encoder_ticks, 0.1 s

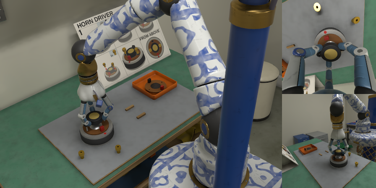R joints 24 42 48 103 -39 54 -1, 511 90 98, -1 -1 -100, 74 68 -1, 51, tips 0 -28 146, 32 18 146, -32 18 146. Torso joints 526. Base. Camera -289 537 834, 63 -51 -59, -66 -75 -5
2321,2522,2597,3225,1609,2657,2039,51,0,-28,146,32,18,146,-32,18,146,526,0,0,2048

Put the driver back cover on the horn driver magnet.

2320,2524,2594,3227,1605,2650,2041,36,0,-20,144,20,11,143,-20,11,143,526,0,0,2048
